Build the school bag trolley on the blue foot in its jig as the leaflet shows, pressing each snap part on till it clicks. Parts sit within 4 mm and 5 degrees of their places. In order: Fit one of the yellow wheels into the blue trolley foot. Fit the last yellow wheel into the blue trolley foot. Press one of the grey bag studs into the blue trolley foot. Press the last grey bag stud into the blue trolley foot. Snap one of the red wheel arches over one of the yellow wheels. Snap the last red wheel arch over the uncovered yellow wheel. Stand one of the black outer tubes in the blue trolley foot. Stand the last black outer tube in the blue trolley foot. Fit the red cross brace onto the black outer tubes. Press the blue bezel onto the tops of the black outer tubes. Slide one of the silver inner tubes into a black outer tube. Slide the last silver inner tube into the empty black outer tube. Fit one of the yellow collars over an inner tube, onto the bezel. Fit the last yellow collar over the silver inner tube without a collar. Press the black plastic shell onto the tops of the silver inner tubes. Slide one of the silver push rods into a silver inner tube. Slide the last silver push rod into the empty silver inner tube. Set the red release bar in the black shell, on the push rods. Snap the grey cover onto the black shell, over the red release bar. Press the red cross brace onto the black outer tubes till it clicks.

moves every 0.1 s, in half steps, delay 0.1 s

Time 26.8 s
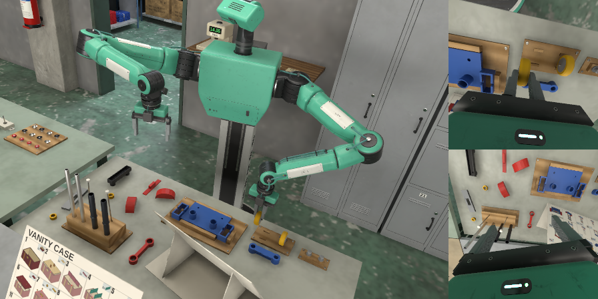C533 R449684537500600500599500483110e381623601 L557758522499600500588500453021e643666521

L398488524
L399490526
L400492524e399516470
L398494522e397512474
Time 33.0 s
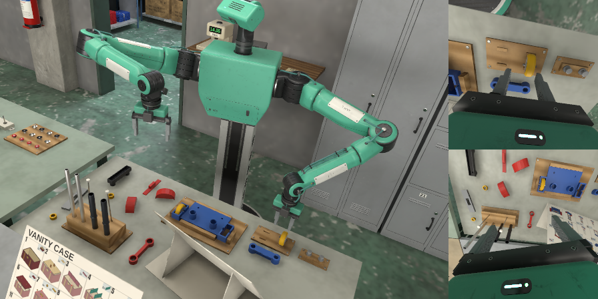C533 R449684537500600500599500483110e381623601 L585763512499600500588501453048e661661535

L510498499
hold
hold
hold
hold
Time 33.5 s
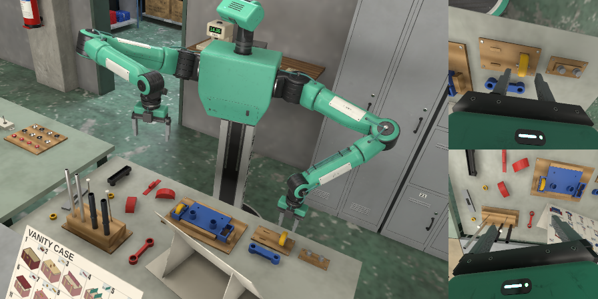C533 R449685537500600500599500483110e381623601 L587763511499600500588500453048e664660538

hold
L498498502
hold
L498498502
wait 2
L498526498500498500500
L497552494
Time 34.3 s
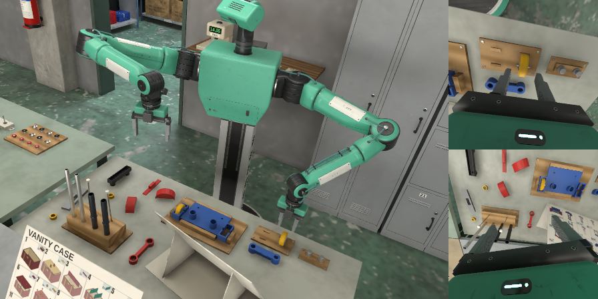C533 R449685537500600500599500483110e381623601 L587762511499600500588500453048e664660538

L497552494
L500538498500500498500
L500520502
hold
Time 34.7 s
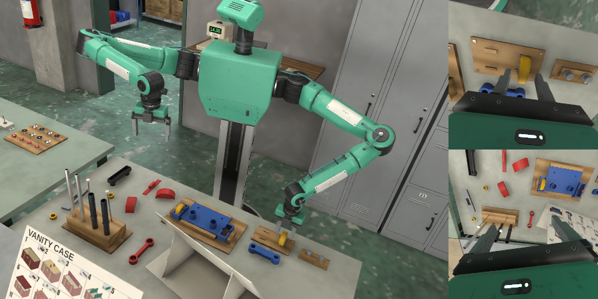C533 R449685537500600500599500483110e381623601 L587773510500600500588500453048e660665534

hold
L500498502500500500460
L500498502500500500460
L500498502500500500460
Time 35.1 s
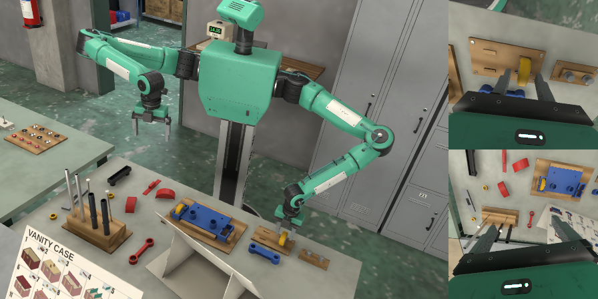C533 R449685537500600500599500483110e381623601 L587774510500600500589500453047e659665534

L500498502500500500475
hold
hold
L498466502
L492434503
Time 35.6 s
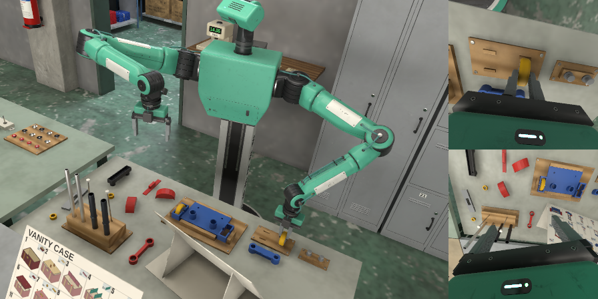C533 R449685537500600500599500483110e381623601 L587774510500600500589500453021e659665534

L468424502e499470492
L438430505
L414448506500500500500
L400468506
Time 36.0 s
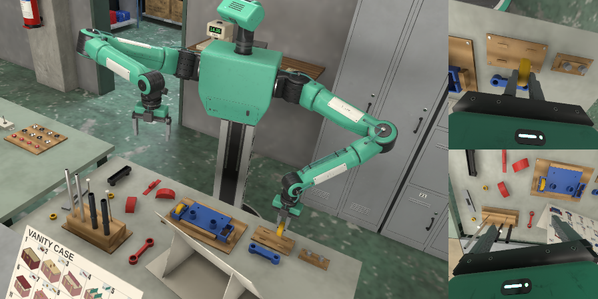C533 R449684537500600500599500483110e381623601 L580759511500600500588500453021e659660533

L394482507e414508435
L394490507
L392492507
L394498509
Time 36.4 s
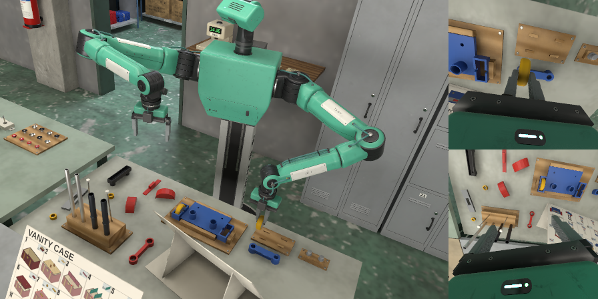C533 R449685537500600500599500483110e381623601 L557755512500600500588500453021e642662520

L394504509e401518457
L400508506e398516464
L422518505
L448526505
